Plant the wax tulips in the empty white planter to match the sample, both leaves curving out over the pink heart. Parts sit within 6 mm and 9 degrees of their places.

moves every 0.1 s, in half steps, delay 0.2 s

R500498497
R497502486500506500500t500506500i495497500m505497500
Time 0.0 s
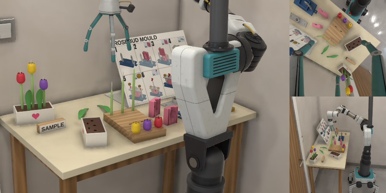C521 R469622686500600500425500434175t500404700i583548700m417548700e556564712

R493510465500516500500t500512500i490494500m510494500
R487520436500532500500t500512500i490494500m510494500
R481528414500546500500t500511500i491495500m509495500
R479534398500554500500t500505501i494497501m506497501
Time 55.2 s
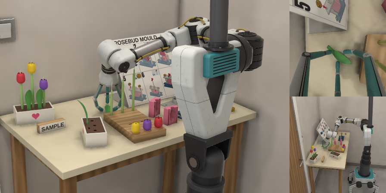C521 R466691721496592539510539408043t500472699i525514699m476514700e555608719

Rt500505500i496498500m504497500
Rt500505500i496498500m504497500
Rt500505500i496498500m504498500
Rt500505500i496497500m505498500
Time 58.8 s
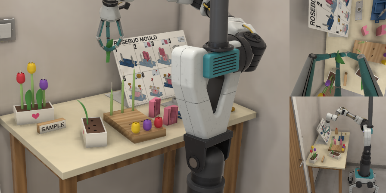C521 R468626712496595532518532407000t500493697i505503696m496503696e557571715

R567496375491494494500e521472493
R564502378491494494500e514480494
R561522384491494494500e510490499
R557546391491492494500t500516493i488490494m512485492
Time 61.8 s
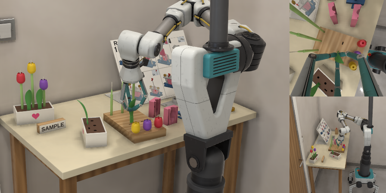C521 R492673671504595530536527411000t500492697i506501696m495501696e548582715

R500510497i492491496
hold
hold
hold
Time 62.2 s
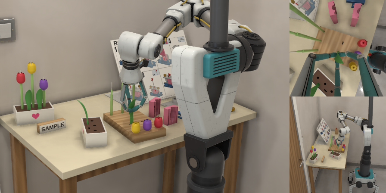C521 R492674670503595531536527411000t500491697i506501696m496501696e548583715

R501502499
R501498499t500518492i493492496m508485494
hold
hold
hold
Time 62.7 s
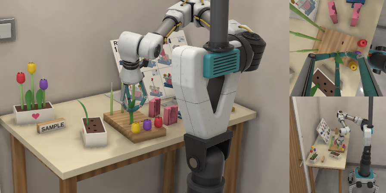C521 R492674670504595530536527411000t500491697i506501696m496501696e548583715

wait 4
R500496497
R500492497
Rt500519492i493491496
hold
R500496494503502500500
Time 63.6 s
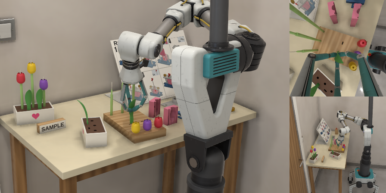C521 R492673670504595530536527411000t500491697i506501696m495501696e548583715

R500498494506504503500
hold
R501500496
hold
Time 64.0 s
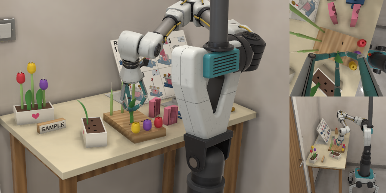C521 R492673670504595531535528411000t500491697i506501696m495501696e548582714

R500502497
R500504497
R500506497i494491496
R500508497
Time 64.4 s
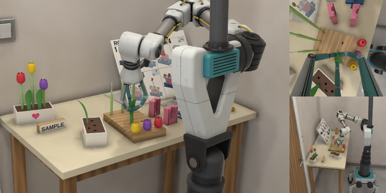C521 R492673670503595532534529411000t500491697i506501696m495501696e547582714

R500508497
hold
R501508499
hold
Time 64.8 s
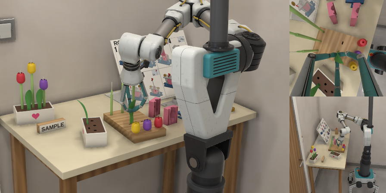C521 R492674670503594533534530411000t500491697i506500696m496500696e547583714

hold
R501502499i495491497m508486495
R501498499
hold
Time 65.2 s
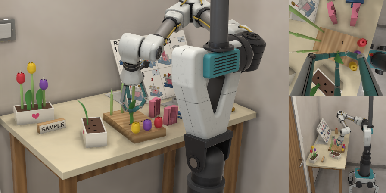C521 R492674670503594533534530411000t500491697i506500696m496500696e547583714

hold
R500500497
hold
hold
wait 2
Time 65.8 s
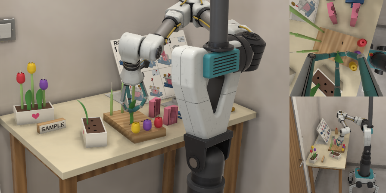C521 R492674670503595533534530411000t500491697i506500696m496500696e547583714

R500496497
R500492497
hold
Rt500521492
R501496496
hold
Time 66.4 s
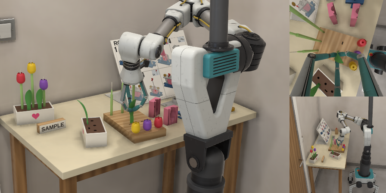C521 R492673670503595532534529411001t500491697i506500696m496501696e547583714

R501498496
hold
R500500497
R500502497
R500504497
R500506497
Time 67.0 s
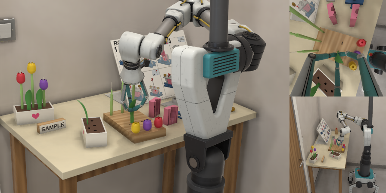C521 R492673670503595532534529411000t500491697i506501696m496501696e547582714

R500508497
R500508497
R501508499e503498500
R501508499e504498501
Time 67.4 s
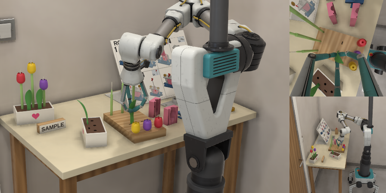C521 R492674670503595533534530411000t500491697i506500696m496501696e547583714

Re506500503
hold
hold
R501502499
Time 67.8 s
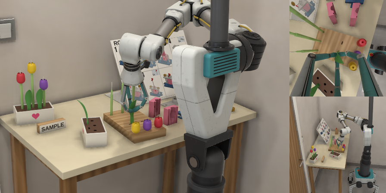C521 R492674670503594533534530411000t500491697i506500696m496501696e547582714

R501498499
hold
hold
hold
hold
